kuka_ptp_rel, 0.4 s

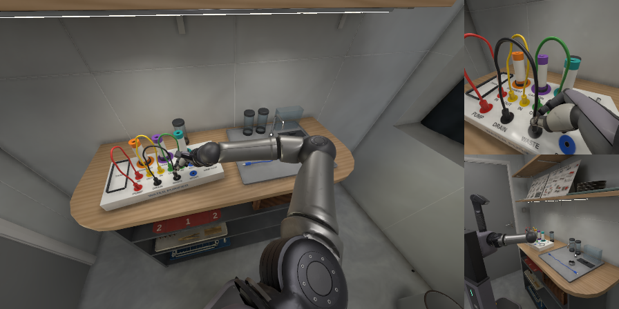R joints 106 73 66 117 -120 -34 103, 538 -155 952, 22 67 -70, 91 -40 -9, 0, tips 13 34 105, 13 48 107, 5 38 53, -9 36 47. Torso joints 735. Base. Head -43 45. Camera 110 -57 1411, 52 -48 -70, -68 -74 0

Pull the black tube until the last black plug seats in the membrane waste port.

PTP_REL {A1 -2.04, A2 -0.76, A3 -0.78, A4 -1.12, A5 -3.12, A6 2.03, A7 2.08}
